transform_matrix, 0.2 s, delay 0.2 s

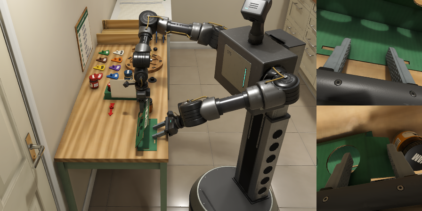R 502 -272 91, 1 0 -100, -37 -93 0, 58. L 481 -134 17, 81 -34 -48, -39 -92 0, 60. Base. Camera 931 1098 1141, -29 -76 -59, -93 36 -1
right matrix: 0.927 -0.374 0.013 0.502 -0.374 -0.927 -0.004 -0.272 0.014 -0.002 -1.000 0.091; gripper: 0.058
left matrix: 0.439 -0.386 0.811 0.481 -0.183 -0.922 -0.340 -0.134 0.880 0.001 -0.475 0.017; gripper: 0.060
base: 0.000 0.000 0.000

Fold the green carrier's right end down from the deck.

right matrix: 0.928 -0.373 0.004 0.484 -0.373 -0.928 0.006 -0.264 0.002 -0.007 -1.000 0.072
left matrix: 0.464 -0.389 0.796 0.481 -0.195 -0.921 -0.336 -0.133 0.864 0.001 -0.503 0.007
